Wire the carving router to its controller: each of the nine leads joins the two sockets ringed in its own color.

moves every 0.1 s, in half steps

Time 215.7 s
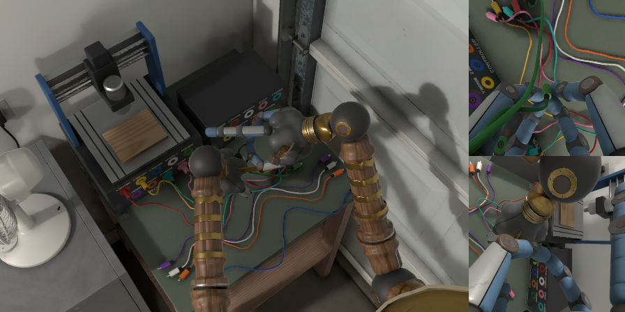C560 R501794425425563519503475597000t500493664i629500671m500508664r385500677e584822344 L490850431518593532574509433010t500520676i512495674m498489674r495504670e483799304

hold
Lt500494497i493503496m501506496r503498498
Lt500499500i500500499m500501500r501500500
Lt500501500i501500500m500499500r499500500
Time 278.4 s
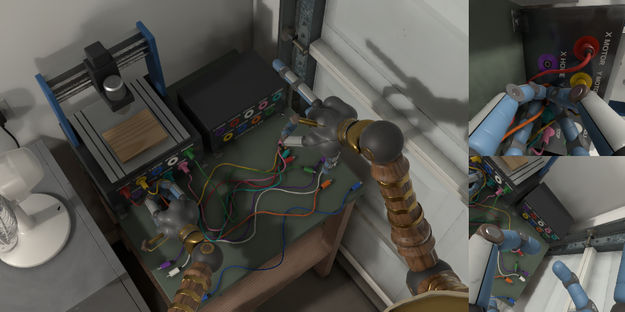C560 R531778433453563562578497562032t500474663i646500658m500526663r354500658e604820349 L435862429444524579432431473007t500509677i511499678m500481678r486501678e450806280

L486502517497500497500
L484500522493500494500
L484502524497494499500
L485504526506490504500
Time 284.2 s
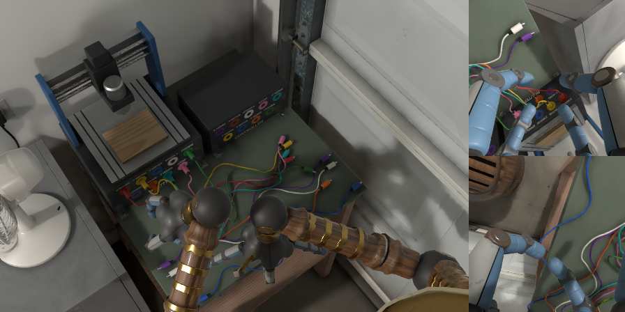C560 R511854375499600499489500599014t500483663i646500657m500517663r354500658e607818352 L450826387454586521440487421061t500540679i541500679m500460679r459500679e455809281

R502498499
hold
hold
hold
R501524497e515486520
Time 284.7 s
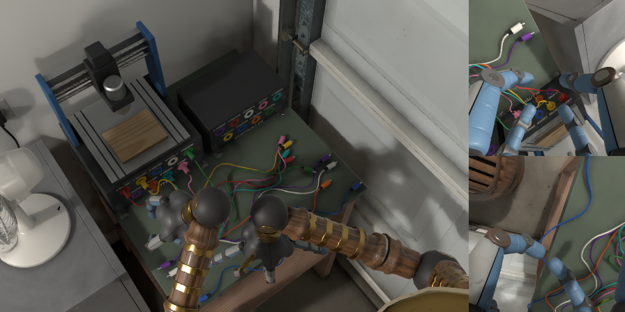C560 R511854375499600499489500599014t500483663i646500657m500517663r354500658e607818352 L450826387454586521440487421061t500540679i541500679m500460679r459500679e455809281

R503550497502498499500e531474535
R506558499502496499500e530474533
R504554498e519488513
R503548497498498501500e509500496
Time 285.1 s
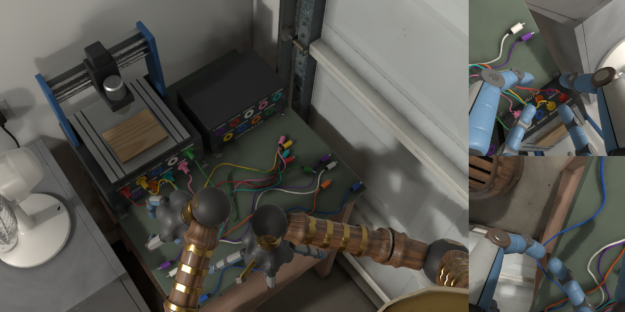C560 R512866375500600500487500599014t500483663i646500657m500517663r354500658e613814357 L450826387454586521440487421061t500540679i541500679m500460679r459500679e455809281

R503540497e505506491
R501532497
R501526497
R501514497
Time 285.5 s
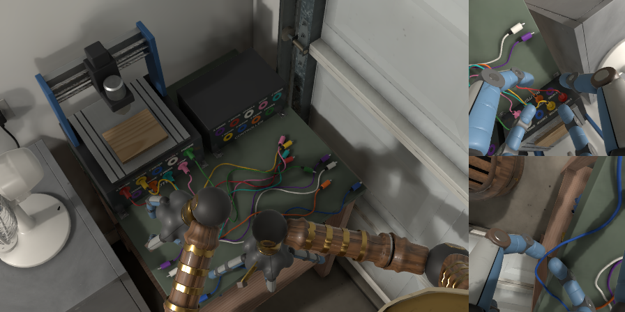C560 R512874375500600499487501599014t500483663i646500657m500517663r354500658e614815355 L450826387454586521440487421061t500540679i541500679m500460679r459500679e455809281

hold
hold
Rt500503500m500498500
Rt500505500m500495500
Rt500505500
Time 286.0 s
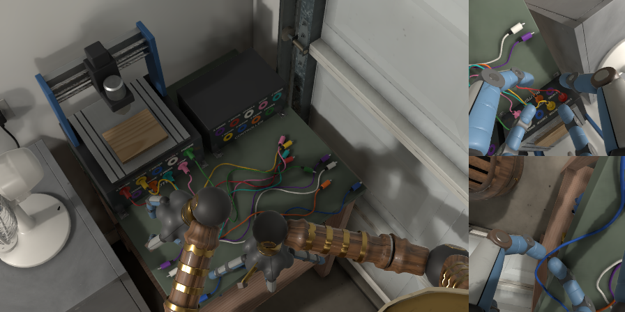C560 R512874375500600499487500599010t500486663i646500657m500515663r354500658e614815354 L450826387454586521440487421061t500540679i541500679m500460679r459500679e455809281

Rt500505500m500495500
Rt500505500m500495500
Rt500505500m500495500
Rt500502500m500498500
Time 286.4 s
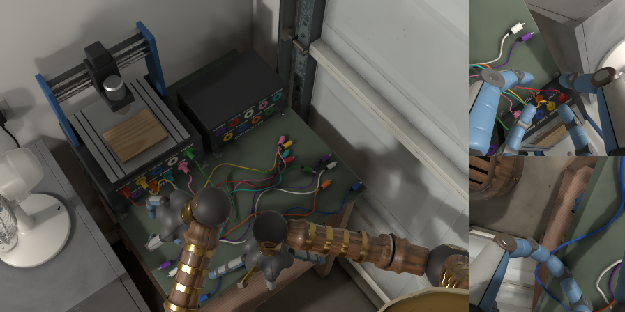C560 R512874375500600499487500599000t500492664i646500657m500509664r354500658e614815354 L450826387454586521440487421061t500540679i541500679m500460679r459500679e455809281

Rt500503498i498500502m500496497r501500501
Rt500506495i493500506m500491493r505500505
Rt500509493i493500506m500487490r507500506
Ri492500506r509500507
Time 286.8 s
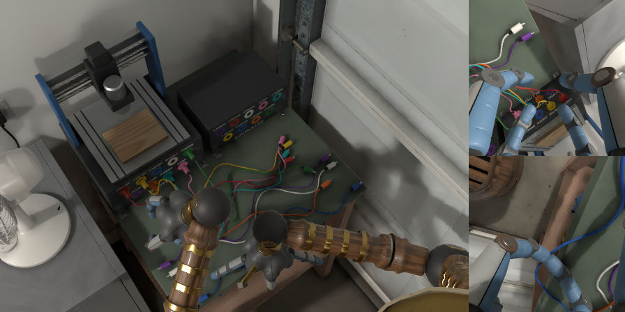C560 R512874375500600499487500599000t500493663i640500663m500509663r361500664e614815354 L450826387454586521440487421061t500540679i541500679m500460679r459500679e455809281

R499494498i492500506r509500507
R500476500i492500506r506500504
R502454504i492500506r503500502
R501434508502500504500i492500505e501484522
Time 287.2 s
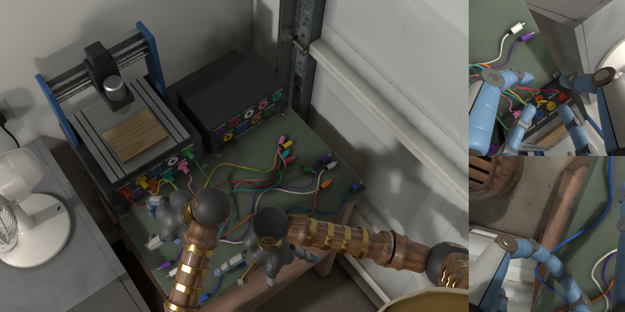C560 R512867376499600500487500599000t500493663i631500669m500509663r373500672e614814356 L450826387454586521440487421061t500540679i541500679m500460679r459500679e455809281

R502424514501500508500i492500505e513468540
R506420528502500514500i493500504e529458546
R506420539503502523500i493500504r498500499e542470525
R508420549505504531500
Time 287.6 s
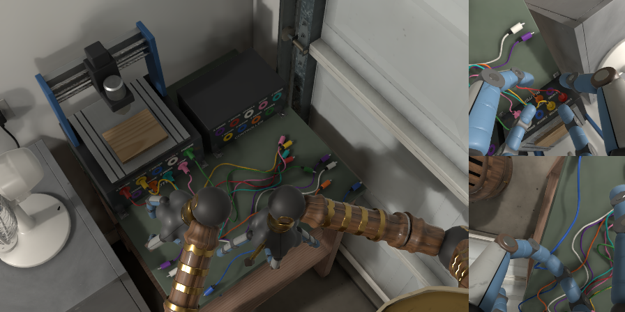C560 R513850384485599502488496599000t500493663i622500675m500509663r372500672e621808362 L450826387454586521440487421061t500540679i541500679m500460679r459500679e455809281

R512422556505502537500i496500502
R511426559507502541500
R511432559508504542500e553510457
R508438549506504539500i498500501e537520449
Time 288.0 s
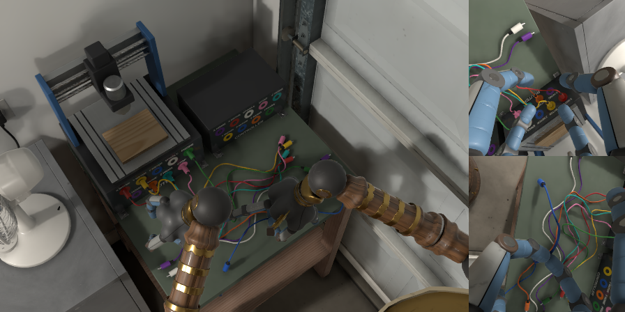C560 R515834397457590508493488599000t500493663i619500676m500509663r371500671e633809355 L450826387454586521440487421061t500540679i541500679m500460679r459500679e455809281

R506446539506504534500e516528447
R502458525505502526500e507524456
R503468512504502520500e505516467
R502472505503502516500
